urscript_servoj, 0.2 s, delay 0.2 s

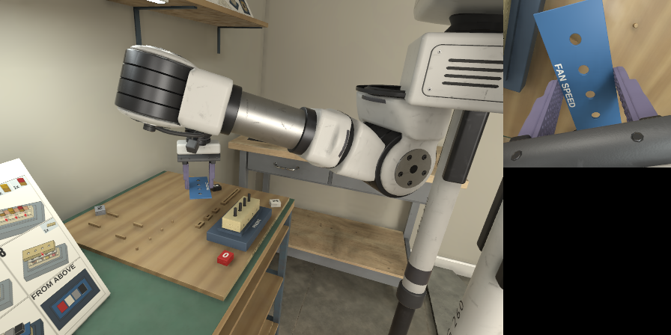R joints -38 106 97 111 77 78 -17, 683 -132 115, 0 1 -100, 81 59 0, 55. Torso joints 680. Base. Camera 275 495 450, 35 -87 -36, -92 -39 5
servoj([-0.6701, 1.8538, 1.6951, 1.9443, 1.3482, 1.3660, -0.2929])
rq_move(128)
set_torso([0.680])
set_base([0.000, 0.000, 0.0000])

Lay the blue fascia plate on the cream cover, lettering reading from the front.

servoj([-0.7526, 1.8446, 1.6234, 2.1737, 1.3707, 1.3772, 0.1321])
rq_move(137)
set_base([0.000, 0.000, 0.0002])
